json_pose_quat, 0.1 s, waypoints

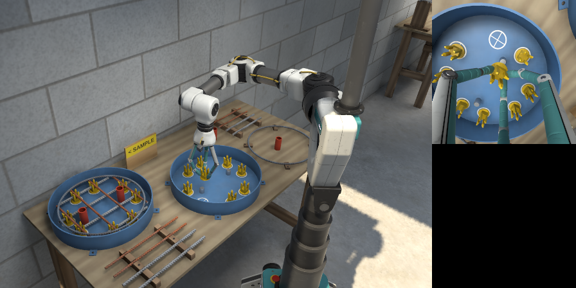R 429 -139 92, 2 2 -100, 79 -62 0, 17, tips 0 -28 200, 7 5 199, -8 4 199. Base. Camera 354 1059 1073, 2 -82 -57, -100 -5 4
{"arm": {"position": [0.429, -0.139, 0.092], "rotation": [0.005, -0.899, -0.438, -0.016], "gripper": 0.017, "thumb": [0.000, -0.028, 0.200], "index": [0.007, 0.005, 0.199], "middle": [-0.008, 0.004, 0.199]}, "base": [0.000, 0.000, 0.000]}

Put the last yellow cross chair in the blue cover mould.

{"arm": {"position": [0.432, -0.085, 0.063], "rotation": [-0.009, -0.906, -0.423, -0.026], "gripper": 0.004, "thumb": [0.000, -0.014, 0.197], "index": [0.003, -0.005, 0.196], "middle": [-0.004, -0.006, 0.196]}}
